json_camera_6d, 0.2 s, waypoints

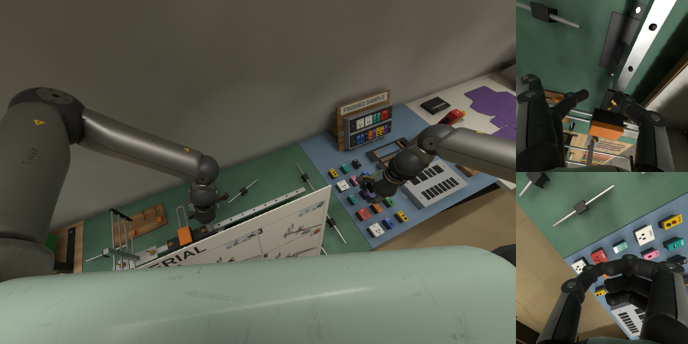R 413 93 720, -1 52 85, 0 -85 52, 0, tips 0 0 145, 23 11 108, 0 11 108, -23 11 108. L -202 184 718, -22 55 80, 56 75 -36, 36, tips 0 26 144, 23 -93 137, 0 -28 146, -23 -103 129. Base. Camera 846, 0 -52 -85
{"right": {"position": [0.413, 0.093, 0.720], "rotation": [-1.000, -0.005, -0.005, 0.002, -0.852, 0.523], "gripper": 0.000, "thumb": [0.000, 0.000, 0.145], "index": [0.023, 0.011, 0.108], "middle": [0.000, 0.011, 0.108], "ring": [-0.023, 0.011, 0.108]}, "left": {"position": [-0.202, 0.184, 0.718], "rotation": [0.801, -0.368, 0.472, 0.557, 0.748, -0.362], "gripper": 0.036, "thumb": [0.000, 0.026, 0.144], "index": [0.023, -0.093, 0.137], "middle": [0.000, -0.028, 0.146], "ring": [-0.023, -0.103, 0.129]}, "base": [0.000, 0.000, 0.000]}

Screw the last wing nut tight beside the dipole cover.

{"right": {"position": [0.412, 0.093, 0.719], "rotation": [-1.000, -0.005, -0.003, 0.002, -0.853, 0.522], "gripper": 0.000, "thumb": [0.000, 0.000, 0.145], "index": [0.023, 0.011, 0.109], "middle": [0.000, 0.011, 0.109], "ring": [-0.023, 0.011, 0.108]}, "left": {"position": [-0.204, 0.195, 0.712], "rotation": [0.801, -0.369, 0.472, 0.558, 0.746, -0.363], "gripper": 0.040, "thumb": [0.000, 0.029, 0.144], "index": [0.023, -0.098, 0.133], "middle": [0.000, -0.027, 0.146], "ring": [-0.023, -0.102, 0.129]}, "base": [0.000, 0.000, 0.000]}
